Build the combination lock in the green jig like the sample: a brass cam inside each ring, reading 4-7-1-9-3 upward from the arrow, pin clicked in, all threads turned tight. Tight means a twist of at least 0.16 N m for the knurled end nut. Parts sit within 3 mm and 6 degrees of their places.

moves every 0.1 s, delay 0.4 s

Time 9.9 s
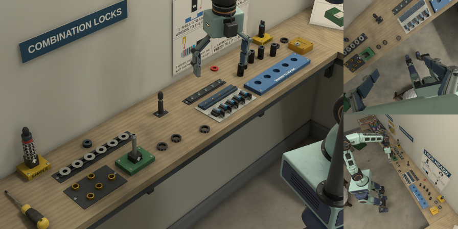C537 R535715589499600500591501541138e603615539

hold
B504501505
B515504517
B529508533
B542512548
B552515559
B555517563
B554517563
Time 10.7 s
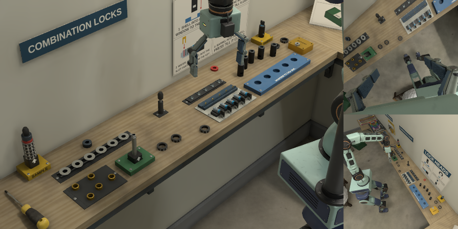C537 R529714589499600500589501545138e598615543

B549515558
B543513550
B531509536
B516505519
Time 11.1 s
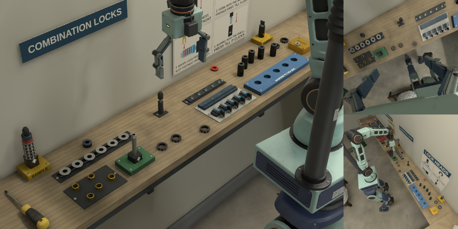C537 R501715589499600500579501561138e578615556

hold
hold
hold
hold
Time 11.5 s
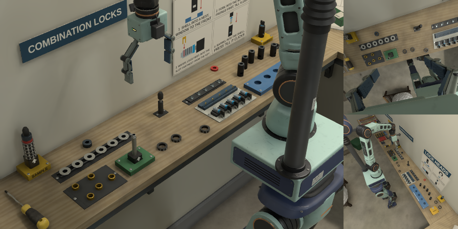C537 R483715586500600500572500570138e564616562

hold
hold
R490506499500494500460
R480512499500487499460
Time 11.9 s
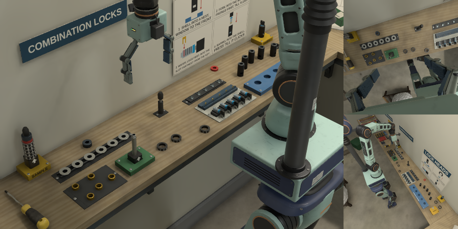C537 R484715586499600500572501569138e565615562

R474515498500483499460
R475515498500482500460
R476514498500482500460
R475514499500483501460
R474515499500482501460
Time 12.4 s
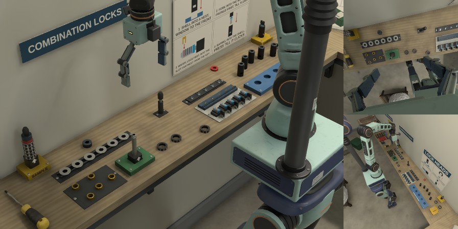C537 R478718585500600500563500578127e557618564

R475515498500482501471
R476515498500482500500
R476516498500482500500
R477517498500482501500
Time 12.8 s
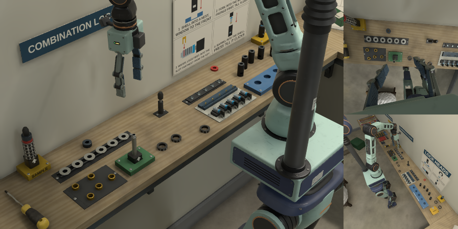C537 R467724585500600500539500592070e546622567

R478519499500482501500
R479521499500482501500
R481522499500482501500
R485523499500482501500
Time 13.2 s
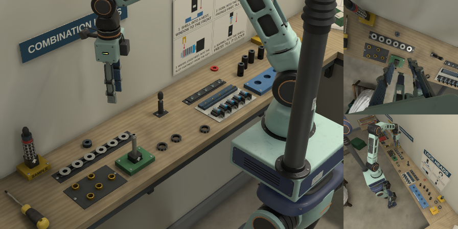C537 R457731584501600500513500599049e536628571

R488525499500482500500
R490527500500483500500
R494528500500483501500
R497528500500482501500
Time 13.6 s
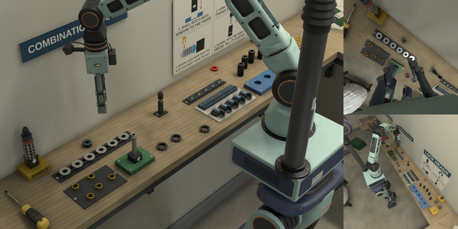C537 R448741584500600500485500599049e527635574

R500528499500482500500
R500529499500482500500
R500528500499483501500
R500522501499486501500
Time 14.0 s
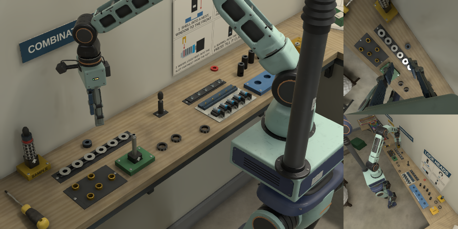C537 R445753584500600500459500591049e521641577

R500515500500489500500
R500508499501494500500
R500504500500497500500
hold
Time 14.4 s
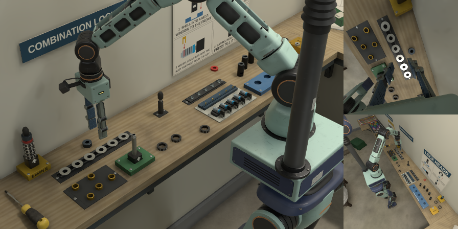C537 R445765584500600500437500578049e518646581

hold
hold
hold
hold
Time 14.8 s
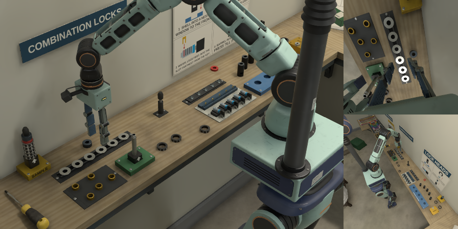C537 R445768583500600500430500572049e517647582

R502514499
R504528497
R503529498
R501518499
R500509499
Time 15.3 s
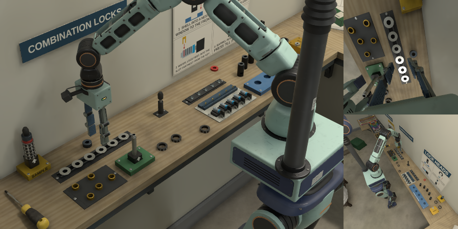C537 R445770583500600500430500572049e516648582

R500505499
hold
hold
R500499500500500500481
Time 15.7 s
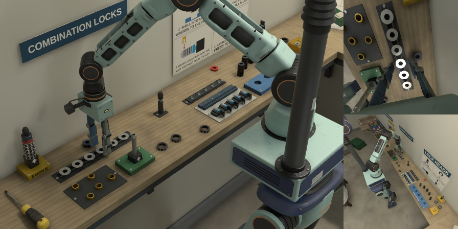C537 R446779583500600500430500572049e513652582

hold
hold
hold
hold
hold
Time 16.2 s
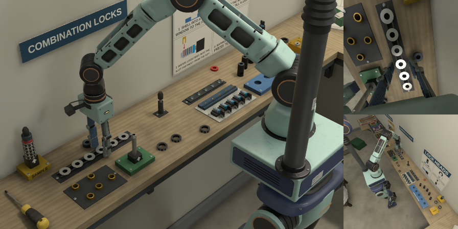C537 R446780583500600500430500572046e513652582

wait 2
R500493500
R500483500
R501470500
R502461499
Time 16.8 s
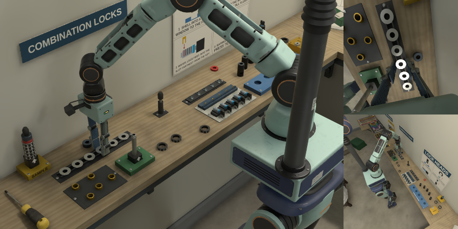C537 R446780583500600500430500572033e513652582

R506456497
R511457495
R519459491
R526465486
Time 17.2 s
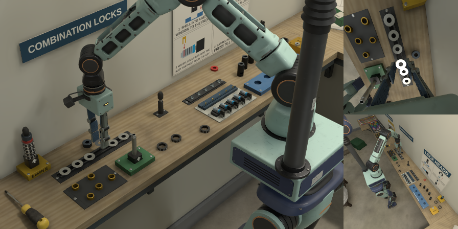C537 R446768582500600500430500572033e518646581

R533473482
R536481480
R535490481
R530496484500500499500
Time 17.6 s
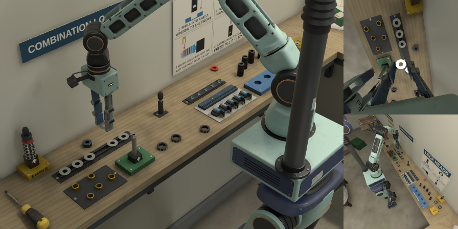C537 R454750579499600500430500572033e529634577

R520501489
R510504494
R503504498
R500503500
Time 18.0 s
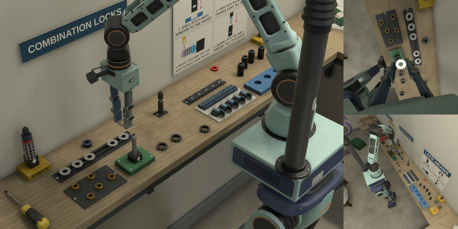C537 R468745570499600500431499572033e542625572

hold
hold
hold
hold
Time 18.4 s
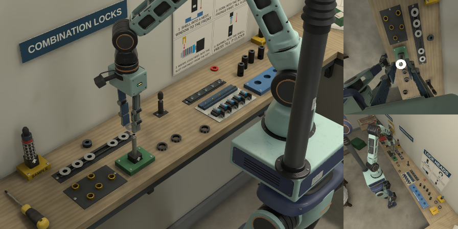C537 R471746568500600500430500572033e543624571

hold
R501504501
R502508502
R502510503
R502510503
R502509502
R502508502
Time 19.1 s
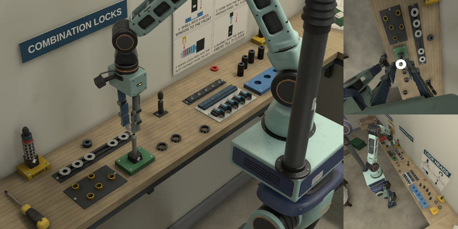C537 R471747569500600500430500572033e542625571

R501508501
R500509501
R500508500
R500508500
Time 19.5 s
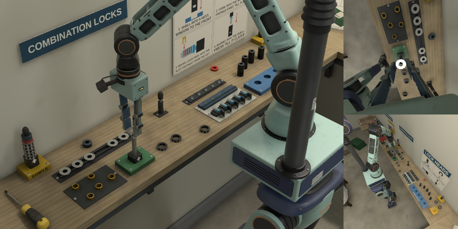C537 R472751570500600500430500572033e540626572

R500511500
R500515500
R500520500
R500523499
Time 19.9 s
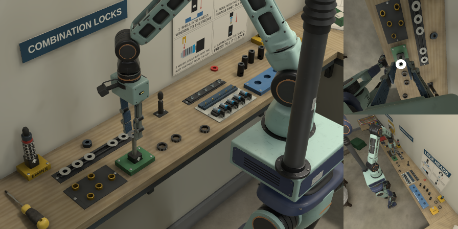C537 R472755570500600500430500572033e538627573

R500525499
R500524500
R500518500
R500512500
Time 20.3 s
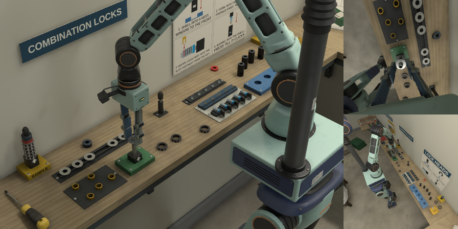C537 R472762570500600500430500572033e533630574

R500507500
hold
hold
R499500500500500500511
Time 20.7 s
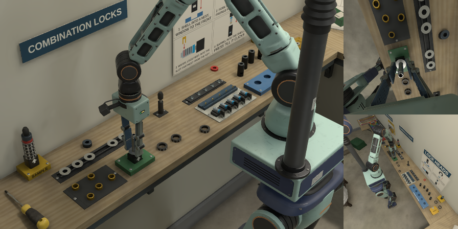C537 R472772570500600500430500572033e528634575

hold
R500500500
hold
hold
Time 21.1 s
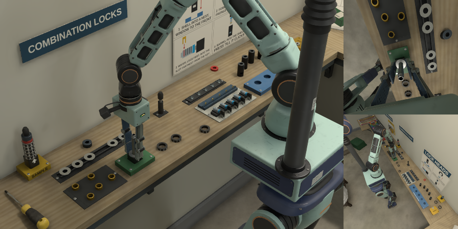C537 R472773570500600500430500572033e528634575

hold
R500488500
R500475500500500500491
R500464500
R499460499
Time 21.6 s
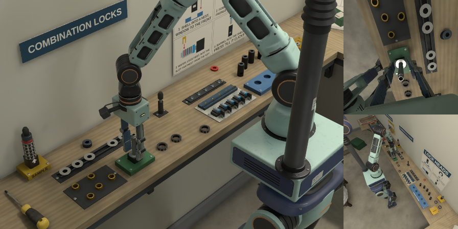C537 R472773570500600500430500572044e528634575

R493464491
R486472481
R478486472
R473496466
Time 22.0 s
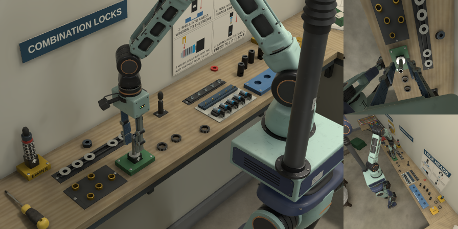C537 R472761570500600500430500572035e536628573

R471501463
R472501463
R472503464
R472506463500500501500
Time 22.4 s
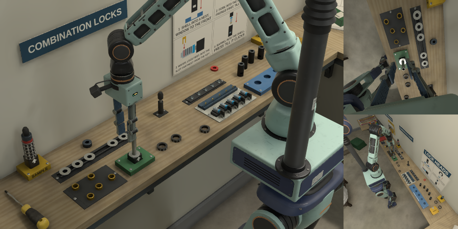C537 R465751561500600500430500572035e534629569

R474514467
R477522471
R483529479
R489532486
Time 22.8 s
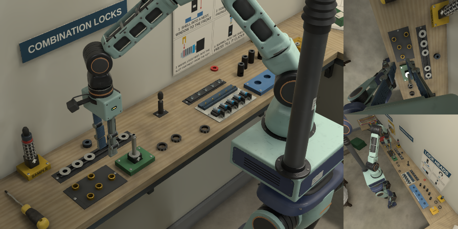C537 R452752545501600500430500572035e523636563

R495525494
R498516498
R500508500
R500504500
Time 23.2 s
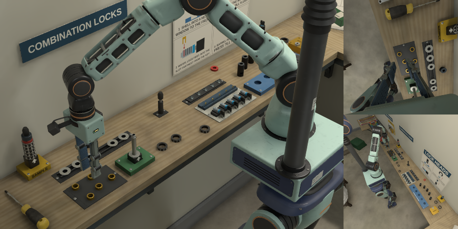C537 R443762534501600501430500572035e513646558

hold
hold
hold
R501514500
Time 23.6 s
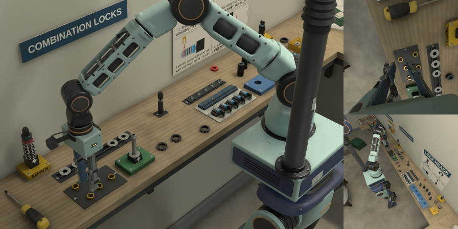C537 R442769533500600500430500572035e511649558

R501527500
R501527500
R500518499
R501510499
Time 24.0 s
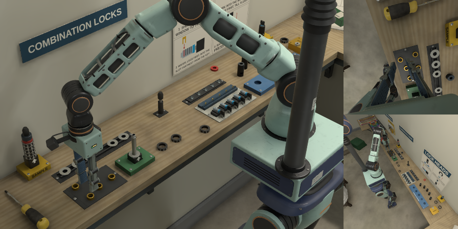C537 R442771533500600500430500572035e510650558

R500505500
hold
R500500500
R500500500500500500482
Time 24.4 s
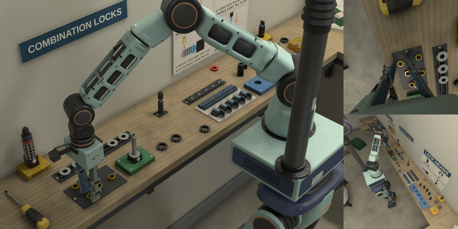C537 R443780533500600500430500572035e507654557

hold
hold
hold
hold
hold
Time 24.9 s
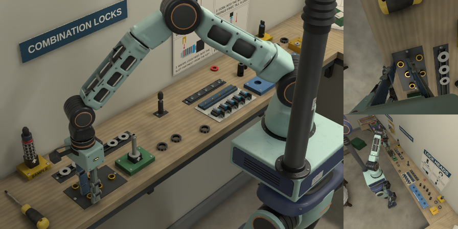C537 R443780533500600500430500572032e507654557

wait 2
R500492500
R500483500
R501470500
R503461502
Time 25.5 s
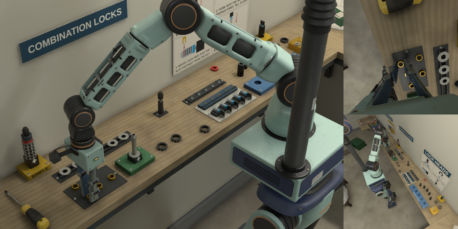C537 R443780533500600500430500572020e507654557

R507455509
R513455518
R520463527
R526473534
